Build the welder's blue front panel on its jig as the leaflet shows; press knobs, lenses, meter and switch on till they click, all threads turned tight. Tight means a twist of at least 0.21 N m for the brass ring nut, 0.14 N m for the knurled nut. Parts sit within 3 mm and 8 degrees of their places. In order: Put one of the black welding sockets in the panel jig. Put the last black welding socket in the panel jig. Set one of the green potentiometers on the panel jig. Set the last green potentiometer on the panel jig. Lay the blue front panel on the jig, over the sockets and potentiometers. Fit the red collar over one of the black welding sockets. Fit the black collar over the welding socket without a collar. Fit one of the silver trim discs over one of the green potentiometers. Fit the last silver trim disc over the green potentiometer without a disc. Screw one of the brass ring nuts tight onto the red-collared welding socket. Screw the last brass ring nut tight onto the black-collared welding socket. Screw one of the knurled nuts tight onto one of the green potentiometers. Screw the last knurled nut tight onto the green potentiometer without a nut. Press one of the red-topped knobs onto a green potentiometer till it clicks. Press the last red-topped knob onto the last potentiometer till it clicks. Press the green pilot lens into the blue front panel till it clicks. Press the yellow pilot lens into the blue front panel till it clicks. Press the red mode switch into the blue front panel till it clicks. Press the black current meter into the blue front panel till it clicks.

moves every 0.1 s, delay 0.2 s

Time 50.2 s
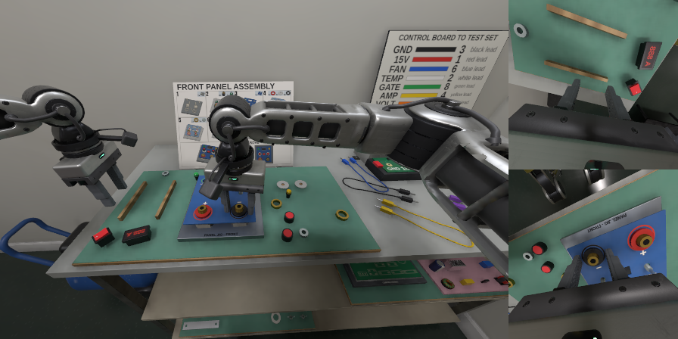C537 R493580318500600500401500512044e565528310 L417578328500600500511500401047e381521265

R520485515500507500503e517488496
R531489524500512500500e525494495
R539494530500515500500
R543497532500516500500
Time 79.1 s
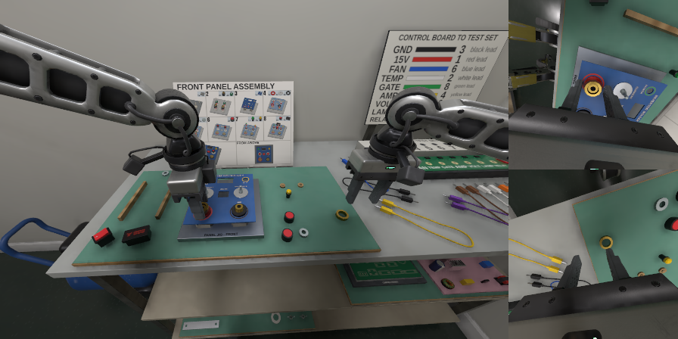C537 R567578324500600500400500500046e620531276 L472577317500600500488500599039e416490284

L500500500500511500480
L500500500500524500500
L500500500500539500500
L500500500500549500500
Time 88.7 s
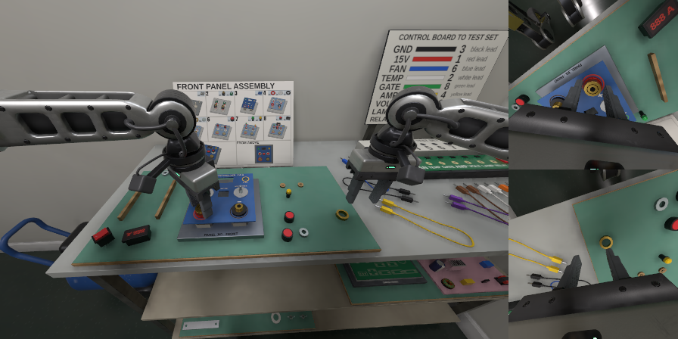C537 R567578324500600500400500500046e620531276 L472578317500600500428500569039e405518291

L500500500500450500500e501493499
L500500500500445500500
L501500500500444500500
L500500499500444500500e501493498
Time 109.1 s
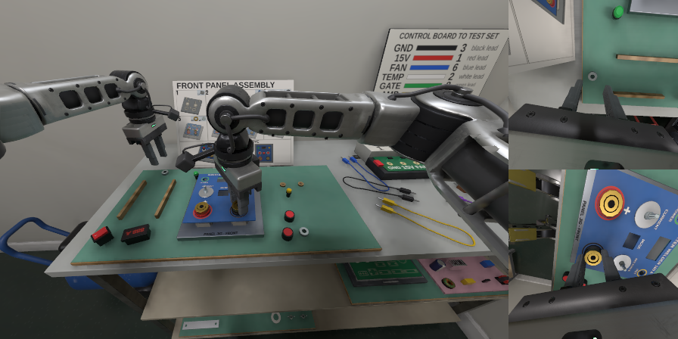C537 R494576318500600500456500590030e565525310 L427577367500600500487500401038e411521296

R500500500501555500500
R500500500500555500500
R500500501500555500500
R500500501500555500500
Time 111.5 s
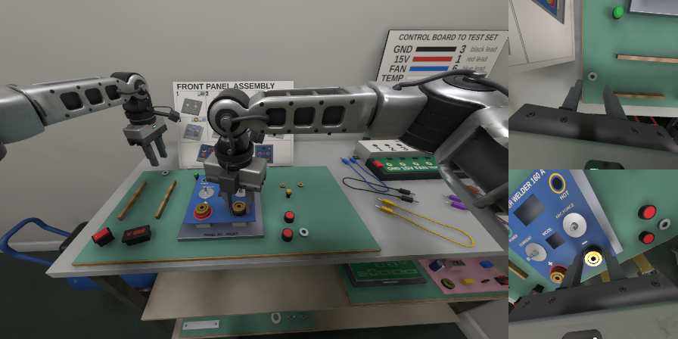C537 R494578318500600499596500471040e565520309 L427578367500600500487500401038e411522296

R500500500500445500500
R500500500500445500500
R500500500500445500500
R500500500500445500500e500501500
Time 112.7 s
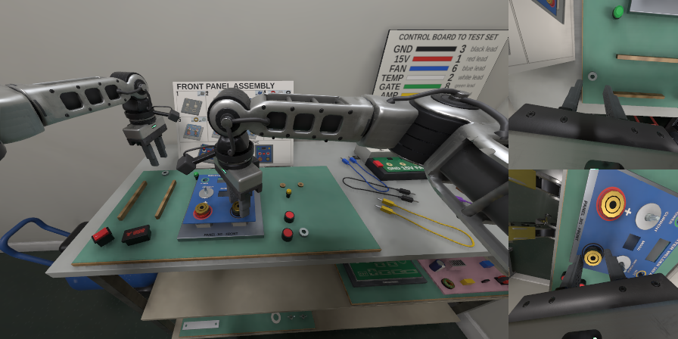C537 R494577318500600500437500577040e565526310 L427578367500600500488500401038e411522296

R500500500500445500500
R500500500500445499500
R500500500500445499500
R499500500500444500500
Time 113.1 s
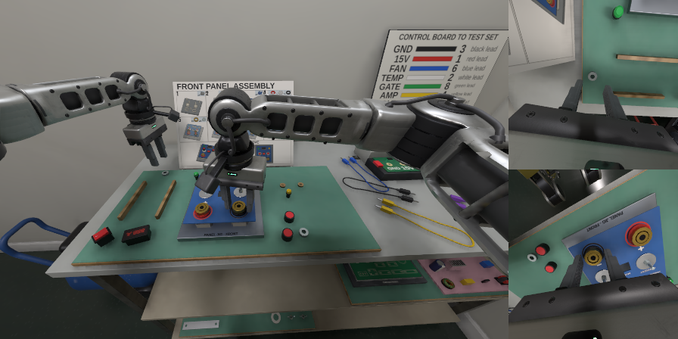C537 R493577318499600500402499517040e565528310 L427578367500600500487500401038e411522296

R500500500500444500500
R500500500500447500500
R500500500500457500500
R500500500500468500500
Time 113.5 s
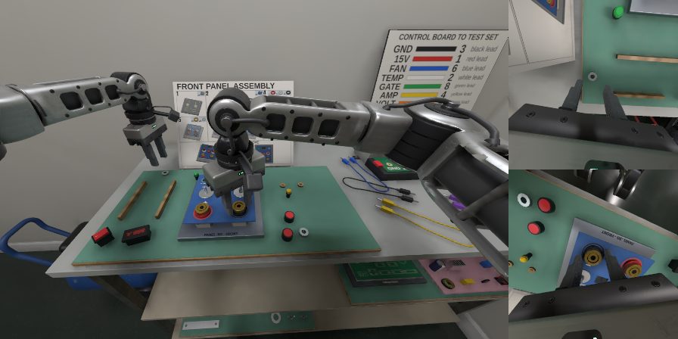C537 R493577318500600500427500432040e565529310 L427578367500600500487500401038e411522296

R500500500500482500500
hold
hold
hold
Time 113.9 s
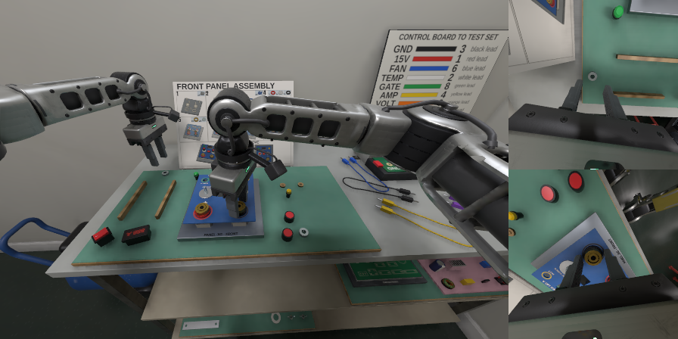C537 R493577318500600500467500406040e565530310 L427578367500600500487500401038e411522296

R500500500500512500480
R500500500500525500500e500496500
R500500500500539500500
R500500500500549500500
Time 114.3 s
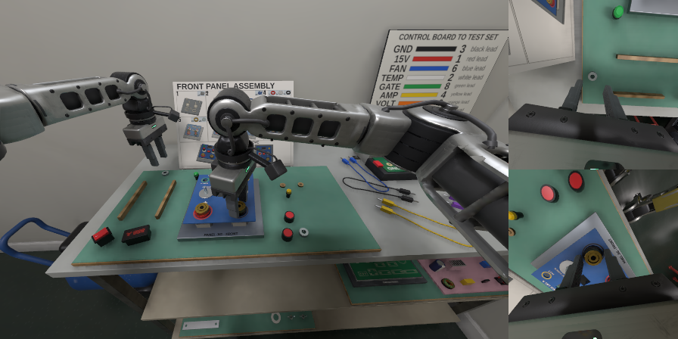C537 R493577318500600500466500406040e565530310 L427578367500600500487500401038e411522296

R500500500500554500500
R500500500500555500500
R500500500500555500500
R500500500500555501500
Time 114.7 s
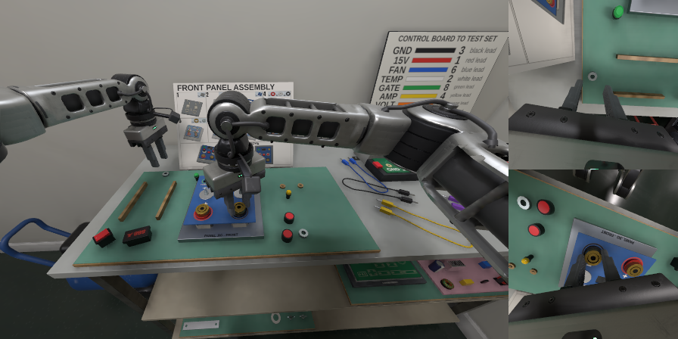C537 R493578318500600500413500451029e565529310 L427579367500600500487500401038e411522296

R500500500500555501500e502495499
R500500500500556501500
R500500500500556500500
R500500500500555500500
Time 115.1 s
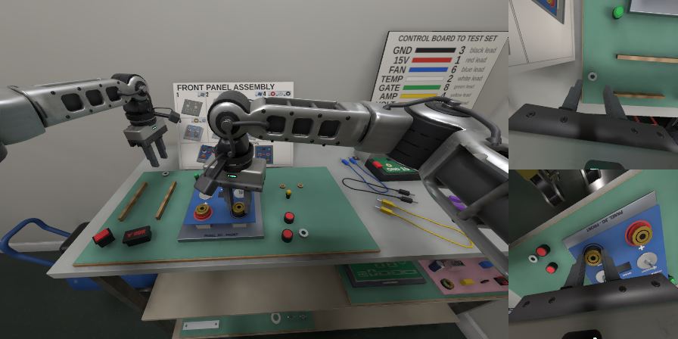C537 R493578318500600500404500530029e565528310 L427578367500600500488500401038e411522296

R500500500501555500500
R500500500501555500500
R500500500500555500500
R500500501500556500500
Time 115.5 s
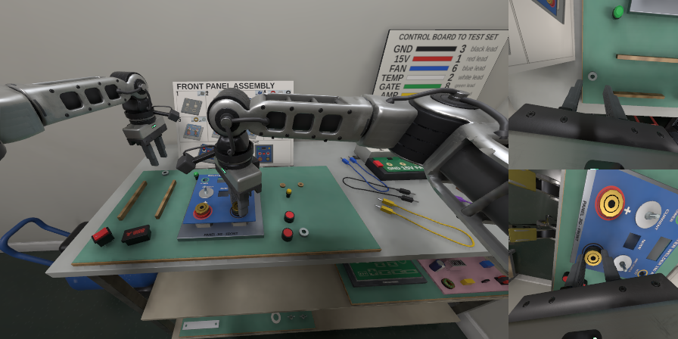C537 R494577318500600500456500590029e565526310 L427577367500600500488500401038e411521296

R500500500501556500500
R500500500501555500500
R500500501500555500500
R500500501500556500500e499492499
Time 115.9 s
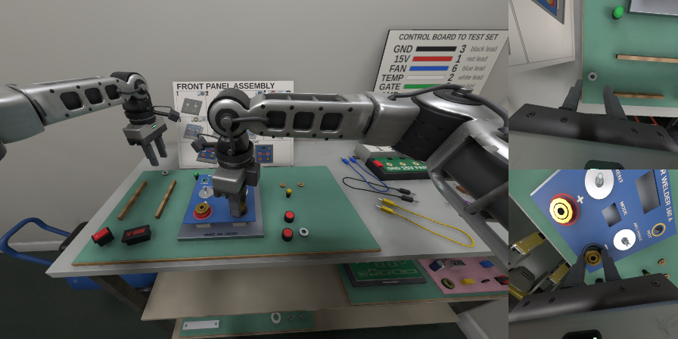C537 R494578318500600500536500593029e565524310 L427577367500600500487500401038e411522296

R500500501501556499500
R500500501501555499500
R500500501500555500500
R500500501500555500500
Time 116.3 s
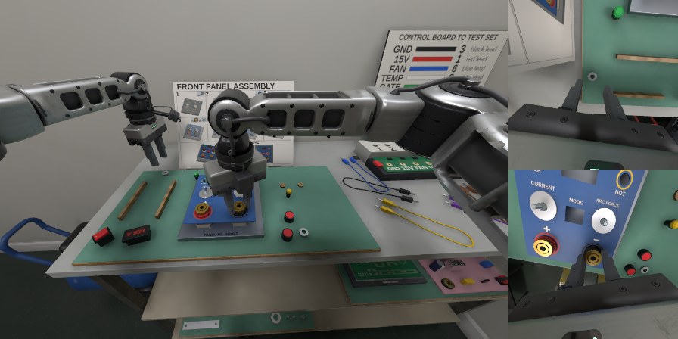C537 R493578318500600499588501547029e565522309 L427578367500600500487500401038e411522296

R500500501500555500500
R500500500500556499500
R500500500500556499500
R500500500500553500500
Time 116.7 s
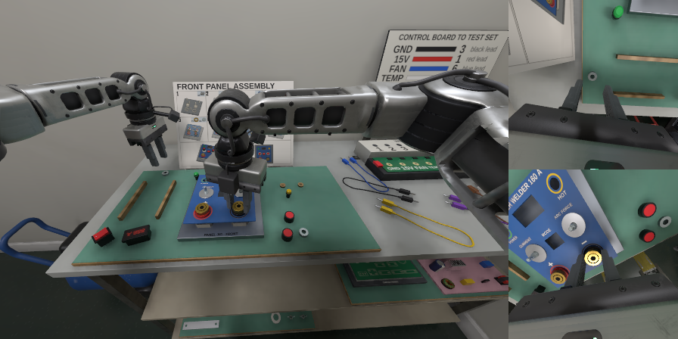C537 R493578318500600499591500459029e565520309 L427578367500600500487500401038e411522296

R501500500500544500500
R500500500500530500510
R500500500500506500500
R500500500500483500500
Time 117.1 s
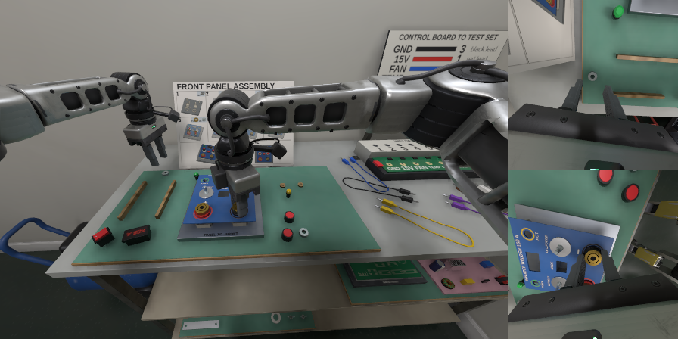C537 R493578318499600500539500408029e565517308 L427578367500600500487500401038e411522296

R501500500500463500500
R500500500500451500500
R500501500500446500500
R500500500500445500500
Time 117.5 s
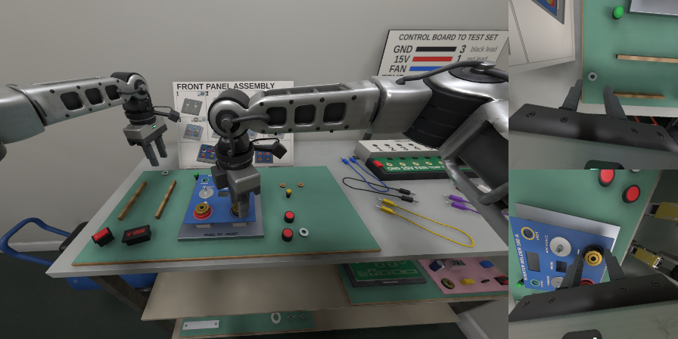C537 R493578318500600500546500411039e565518308 L427578367500600500488500401038e411522296

R500500500500445500500
R500500500500445500500
R500500500500444500500e500501500
R500500500501444500500
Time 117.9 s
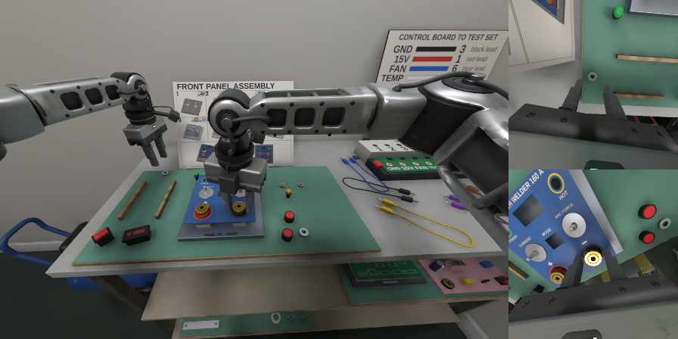C537 R494578318500600499598500480039e565521309 L427578367500600500487500401038e411522296

R500500500501445500500
R500500500500445500500
R500500500499445500500
R500500500500445500500
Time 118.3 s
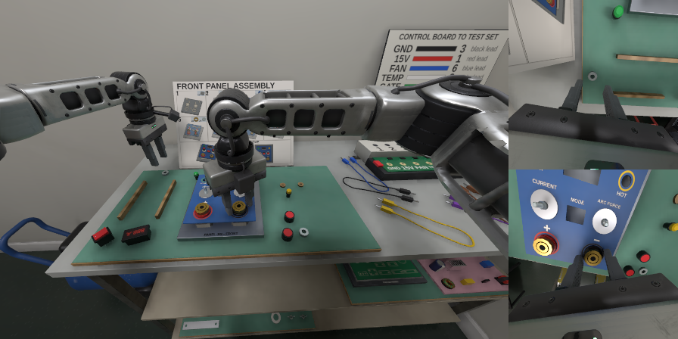C537 R494578318500600500587500550039e565522309 L427577367500600500488500401038e411521296

R500500500500445500500
R500500500500445500500
R500500500500445500500
R500500500500445500500
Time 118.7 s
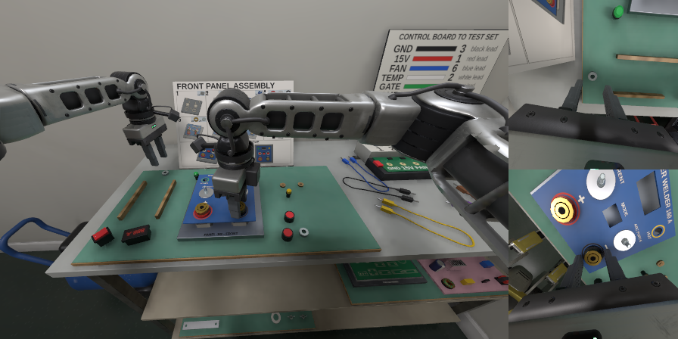C537 R494578318500600500514500599039e565524310 L427577367500600500487500401038e411521296

R500500500500445500500
R500500500500445500500
R500500500500445500500
R500500500500445500500
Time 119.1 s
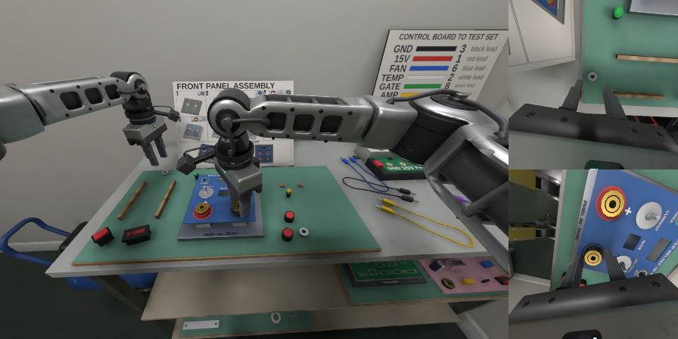C537 R494578318500600500438500578039e565526310 L427577367500600500487500401038e411521296

R500500500500445500500
R500500500500447500500
R500500500500456500500
R500500500500468500500
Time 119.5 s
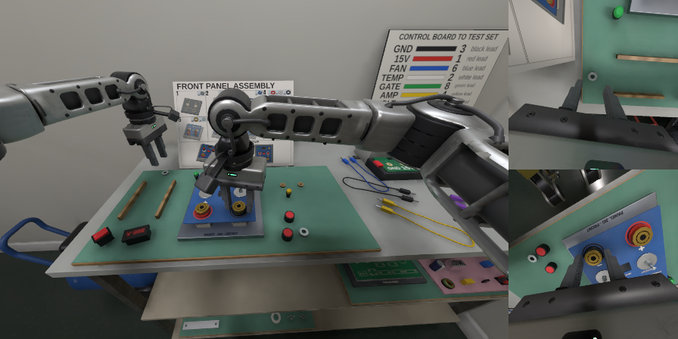C537 R494578318500600500400500508039e565528310 L427577367500600500487500401038e411521296

R500500500500483500500
R500501500500494500500
hold
hold
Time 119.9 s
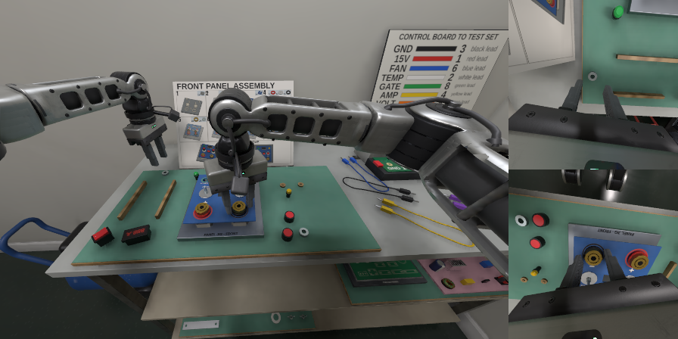C537 R494577318499600500408500461039e565529310 L427577367500600500487500401038e411521296

R500500500500512500480
R500500500500525500500e498495500
R500499500500539500500
R500499500500549500500
